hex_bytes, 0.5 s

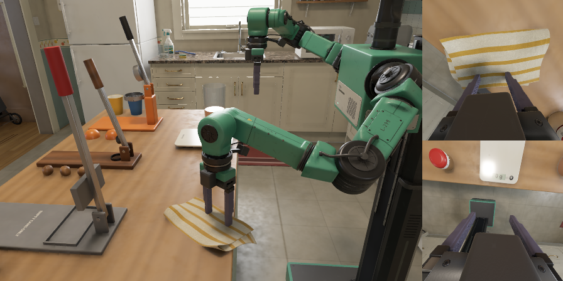R 153 265 1054, 0 100 0, 10 0 99, 80. L 6 470 606, 0 100 0, -70 0 72, 58. Camera 485, -1 41 91, 100 2 0

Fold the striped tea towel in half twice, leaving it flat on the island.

7FD8047FF8008008000008A97ED80C7EB800A7845B
